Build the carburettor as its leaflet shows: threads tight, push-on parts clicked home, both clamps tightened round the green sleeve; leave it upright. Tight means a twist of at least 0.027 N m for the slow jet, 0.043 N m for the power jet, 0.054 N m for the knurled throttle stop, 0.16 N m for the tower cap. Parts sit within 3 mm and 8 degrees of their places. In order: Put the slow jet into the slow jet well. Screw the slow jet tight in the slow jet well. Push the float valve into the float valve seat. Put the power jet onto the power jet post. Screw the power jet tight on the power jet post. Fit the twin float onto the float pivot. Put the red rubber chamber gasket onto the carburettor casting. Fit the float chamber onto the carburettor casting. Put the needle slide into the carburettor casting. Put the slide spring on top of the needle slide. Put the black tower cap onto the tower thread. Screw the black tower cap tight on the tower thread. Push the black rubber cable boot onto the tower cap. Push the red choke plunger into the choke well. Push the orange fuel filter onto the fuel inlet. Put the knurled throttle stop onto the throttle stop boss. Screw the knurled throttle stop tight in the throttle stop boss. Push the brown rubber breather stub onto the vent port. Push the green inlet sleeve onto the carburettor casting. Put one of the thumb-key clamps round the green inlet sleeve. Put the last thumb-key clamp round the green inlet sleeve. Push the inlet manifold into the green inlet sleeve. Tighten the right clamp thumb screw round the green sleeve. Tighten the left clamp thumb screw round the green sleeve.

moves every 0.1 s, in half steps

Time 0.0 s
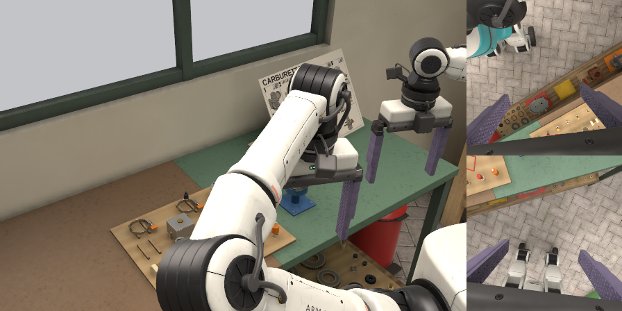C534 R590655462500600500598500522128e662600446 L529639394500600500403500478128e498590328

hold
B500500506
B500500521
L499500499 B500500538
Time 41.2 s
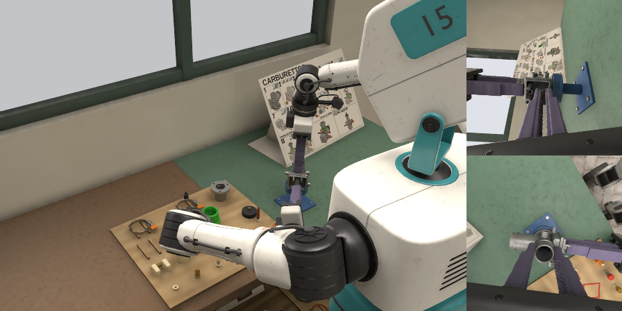C534 R546698532499600500485500401035e617612514 L545708520514499599511599499007e477667430

L499500501511498578500e512468530
L499500501509500558510
L499500501505500531508
hold
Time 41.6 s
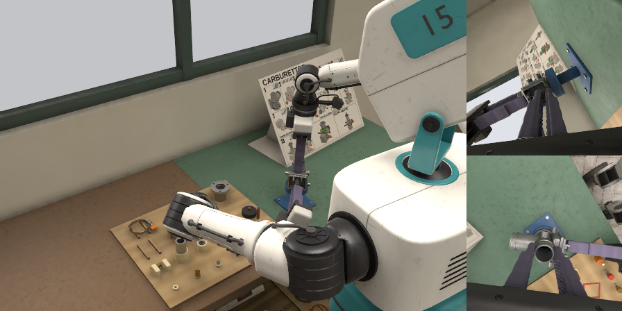C534 R546698532499600500485500401035e617612514 L544708520515499599466594506007e479662435

L499500501500498500500
hold
hold
L503498500499500496500
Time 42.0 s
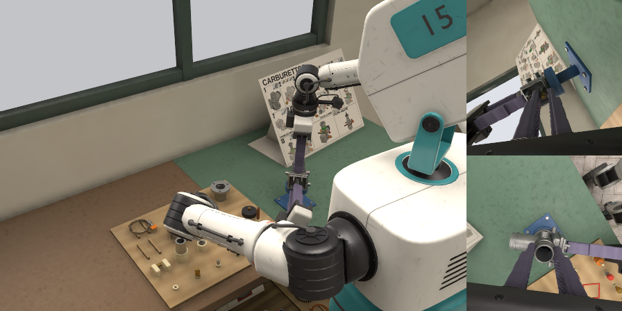C534 R546698532500600500485500401035e617612514 L544708520514499599466594505015e479662435

L501498499496500476500
L501500499494500453500
L500500500490502429500
L500500500488502412500e488530470
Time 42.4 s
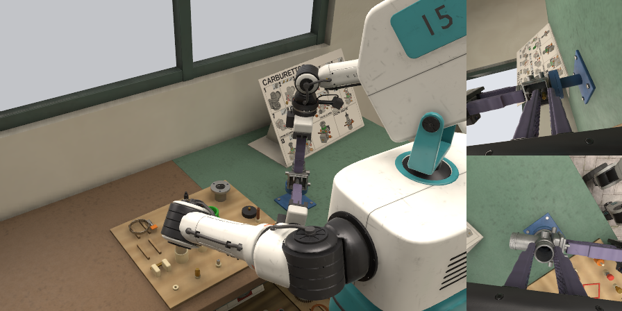C534 R546698532500600500485500401035e617612514 L544708520514499599499600501015e477666431

L500500500486500405500
L501500499486500402500
L499500499486500402500e494532467
L500500500488502404500
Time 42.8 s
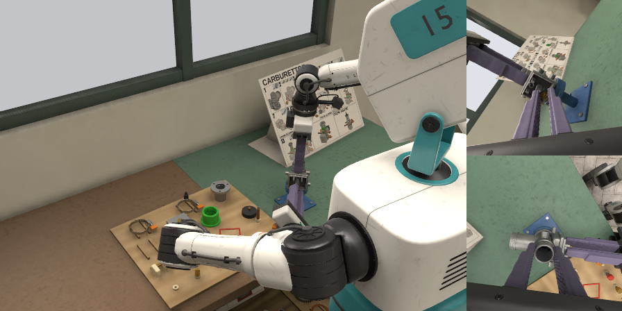C534 R546698532500600500485500401035e617612514 L544708520514500599560580492015e475673424

L501500499488502404500
L499500499486500402500e499530470
L500500500486500402500
L500500500488500404500
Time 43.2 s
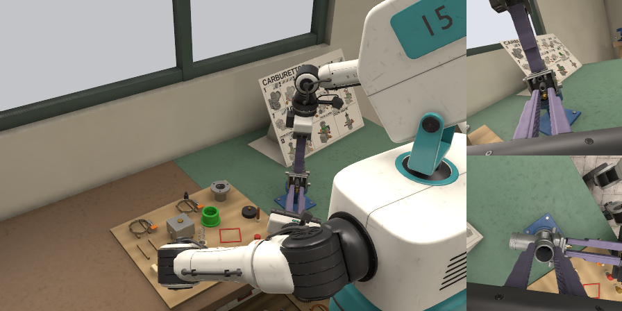C534 R546698532500600500485500401035e617612514 L544708520514499599598517486015e475680418

L500500500486502405500e503526472
L501500499485502404500
L501500499486500402500
L501500499486500402500e509526475
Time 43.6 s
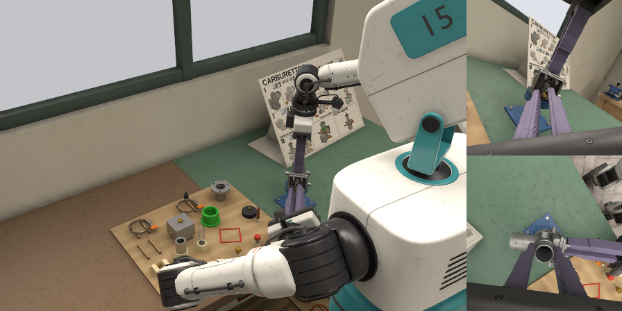C534 R546698532500600500485500401035e617612514 L544708520514499599577437489015e477687411

L500500500486500402500
L500498500488500404500
L499500499486500405500
L499500499485500404500e512522475
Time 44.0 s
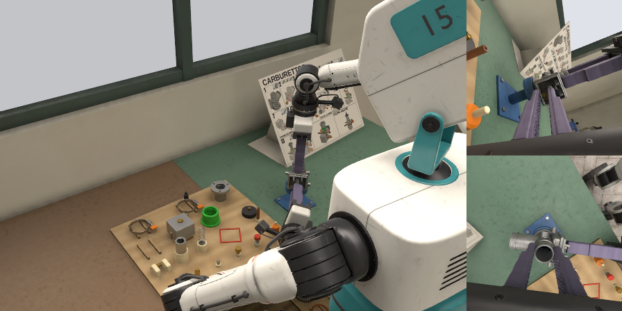C534 R546698532500600500485500401035e617612514 L544708520514499599514401497015e480693405

L500500500486500402500
L503500500488502406500
L501500499489502422500e515520480
L500498500491500442500
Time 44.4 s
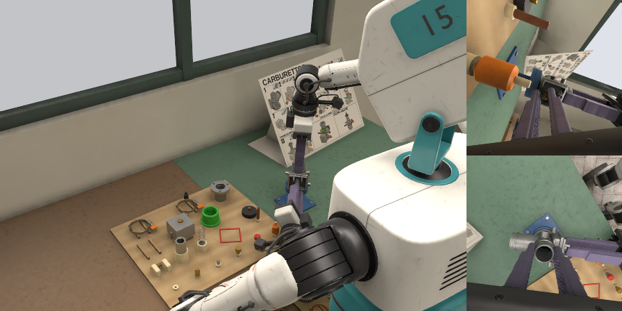C534 R546698532500600500485500401035e617612514 L544708520514499599448415507015e483698400

L500498500495500469500
L500500500499500490500
hold
L500500500500500500485
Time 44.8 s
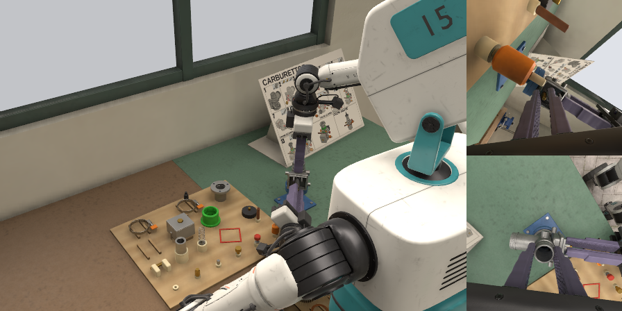C534 R546698532500600500485500401035e617612514 L544708520514499599436424509015e484699398

hold
hold
hold
hold
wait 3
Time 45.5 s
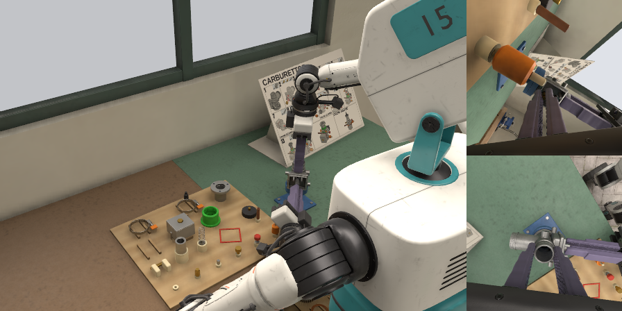C534 R546698532500600500485500401035e617612514 L544708520514500599436424509007e484699399

L500500500504500524500
L500500500509500550500
L500500500511498572500
L500500500512498588500e480474528
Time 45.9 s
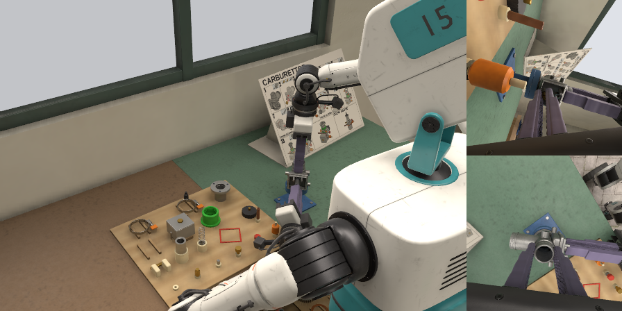C534 R546698532500600500485500401035e617612514 L544708520514499599458410505007e482697401

L500500500514500595500
L500500500515500596500
L500500500515500596500e487472527
L500500500515500596500
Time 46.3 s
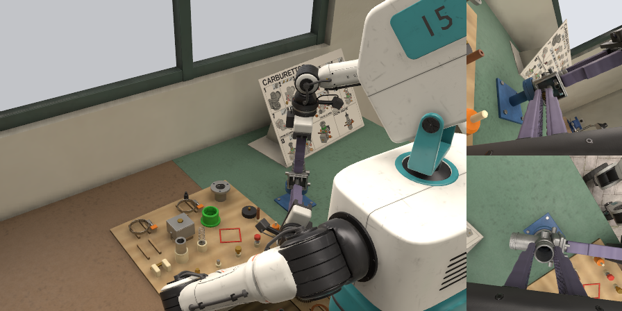C534 R546698531500600500485500401035e617612514 L544708520514499599529404495007e478690407

L500500500515498596500
L500500500515498596500e491472531
L500500500514500598500
L500500500514500598500
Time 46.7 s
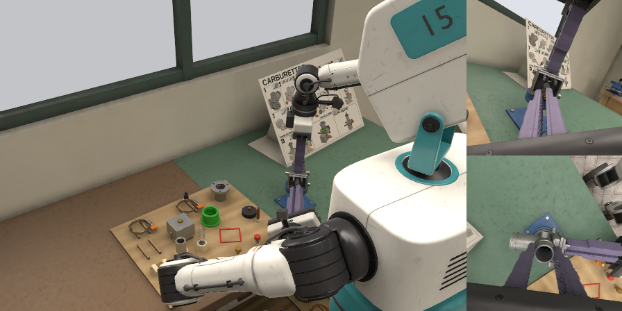C534 R546698531500600500485500401035e617612514 L544708520514499599586450487007e476684414

L500502500515500596500
L500502500515500596500e497470531
L500502500512498596500
L500500500512498596500
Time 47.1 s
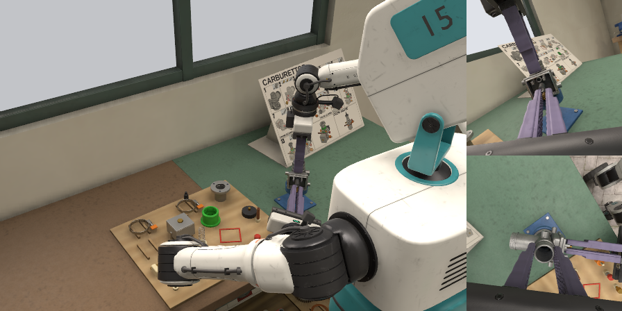C534 R546698532500600500485500401035e617612514 L545708520514499599594532487007e475678420

L500502500514500598500
L499502501514500598500e504466533
L499500501514500595500
L499500501514498595500
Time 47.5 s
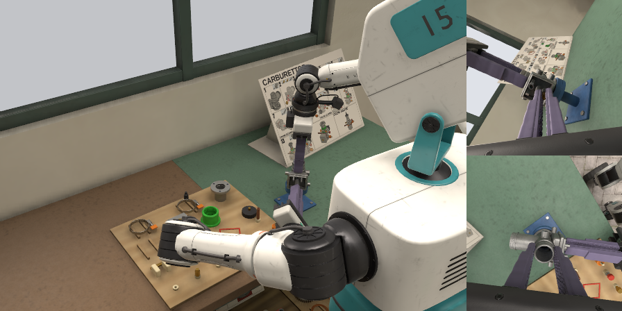C534 R546698532499600500485500401035e617612514 L545708520514499599554584493007e476670427

L499500501514498598500e512466536
L499500501514498595500
L499500501511500578500
L499500501509500558510
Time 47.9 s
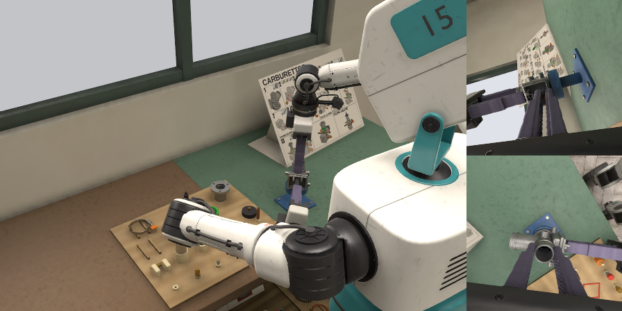C534 R546698532499600500485500401035e617612514 L545708520515499599480598504007e478663434

L500500500505498531508
L500500500501498510500
hold
L503498500500500494500
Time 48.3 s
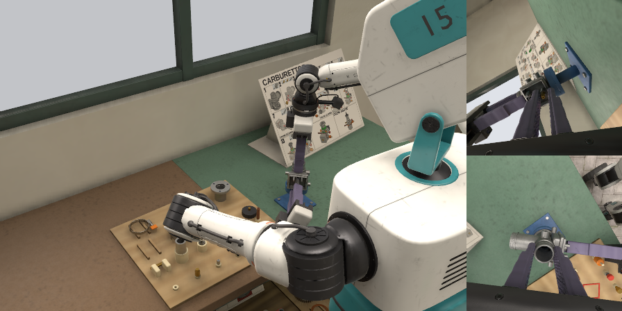C534 R546698532500600500485500401035e617612514 L544708520514499599466594505015e479662435

L501498499496500476500e499504496
L500500500494500453500
L500500500490502429500
L500500500488502412500
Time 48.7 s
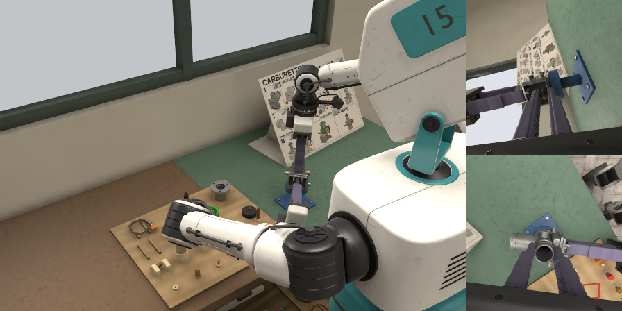C534 R546698532500600500485500401035e617612514 L544708520514499599499600501015e477666432

L500500500486500405500e489532469
L500500500486500402500
L500500500486502402500
L500500500488502404500e496530470
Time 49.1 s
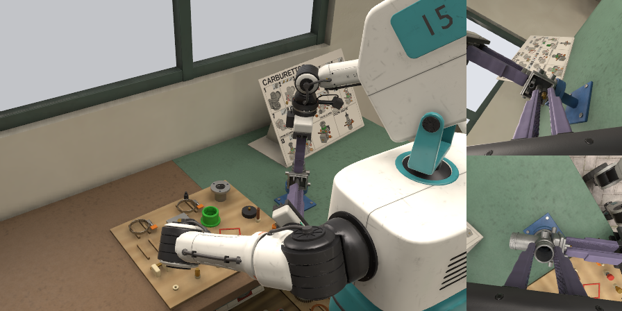C534 R546698532500600500485500401035e617612514 L544708520514499599560580492015e475673424

L500500500486500402500
L501500499485500404500
L500500500485500404500
L500500500488500404500e502528473
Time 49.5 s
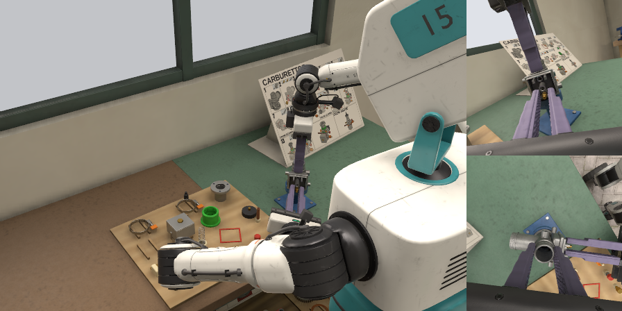C534 R546698532500600500485500401035e617612514 L544708520514500599599507486015e475680417

L500500500488500404500
L500500500486502402500
L500498500486500402500e506526472
L500500500488500404500
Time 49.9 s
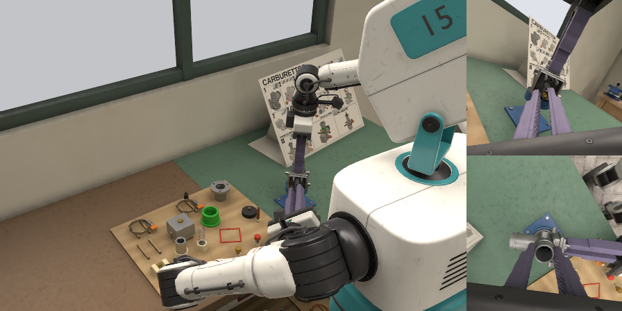C534 R546698532500600500485500401035e617612514 L544708520514500599582445488015e477686411

L501500499488500404500
L499500499485500404500e509524475
L500500500485502404500
L500500500486502402500
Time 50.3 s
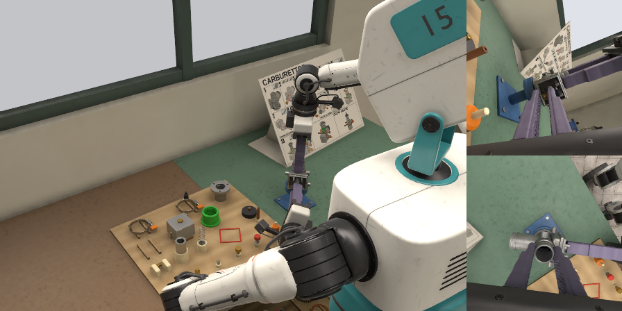C534 R546698532500600500485500401035e617612514 L544708520514499599514401498015e479692405

L500500500486500402500e519528473
L501500499485500406500
L501500499489500422500
L500500500493500443500
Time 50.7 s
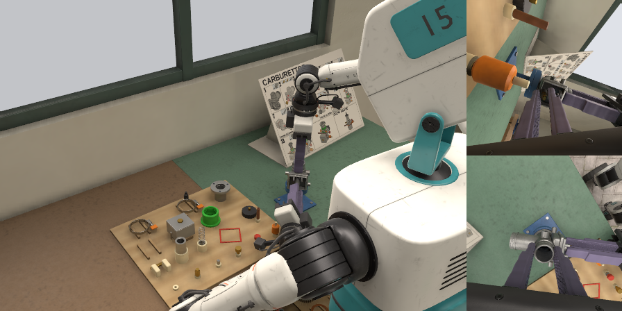C534 R546698532500600500485500401035e617612514 L544708520514499599448415507015e483698399

L500500500495500469500
L500500500499500490500
hold
L500500500500500500485
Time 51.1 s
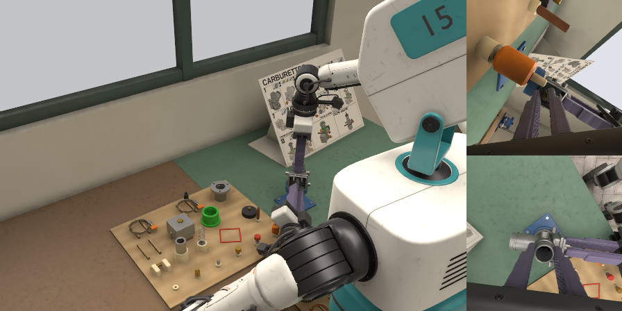C534 R546698532500600500485500401035e617612514 L544708520514499599436424509015e485699398

Le496496504
hold
hold
hold
hold
